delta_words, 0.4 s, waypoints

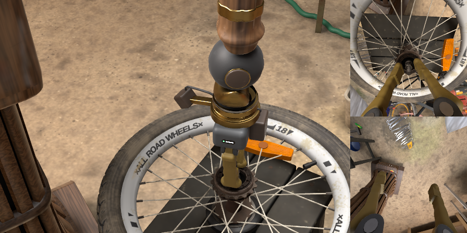R -414 495 173, 0 100 0, -88 0 -48, 100. L 51 683 600, 0 100 0, 28 0 96, 26. Camera 1318, -4 69 73, 100 6 0

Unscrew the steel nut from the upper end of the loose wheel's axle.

R right 0 tipaway 0 L away 1 cw 58
